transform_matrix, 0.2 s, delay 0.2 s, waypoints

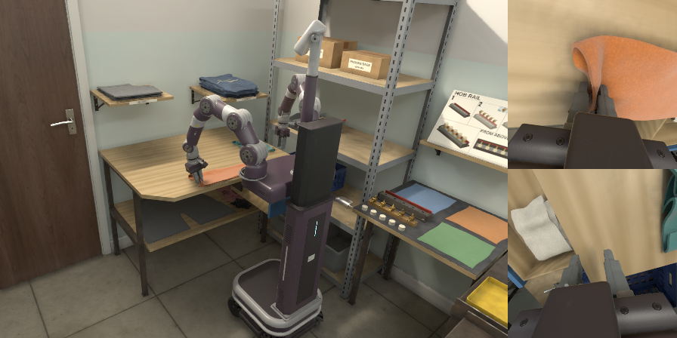R 405 -318 906, -1 0 -100, 98 -17 -1, 34. L 426 257 816, 0 -24 -97, 0 -97 24, 15. Base. Camera -1101 1169 1744, 69 -58 -43, -62 -78 6
right matrix: 0.174 0.985 -0.008 0.405 0.985 -0.174 0.002 -0.318 0.001 -0.009 -1.000 0.906; gripper: 0.034
left matrix: 1.000 -0.004 0.002 0.426 -0.004 -0.971 -0.240 0.257 0.003 0.240 -0.971 0.816; gripper: 0.015
base: 0.000 0.000 0.000

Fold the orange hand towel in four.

right matrix: 0.174 0.985 -0.009 0.405 0.985 -0.174 0.003 -0.317 0.001 -0.009 -1.000 0.905
left matrix: 1.000 -0.005 -0.002 0.425 -0.005 -0.957 -0.291 0.249 0.000 0.291 -0.957 0.814; gripper: 0.007
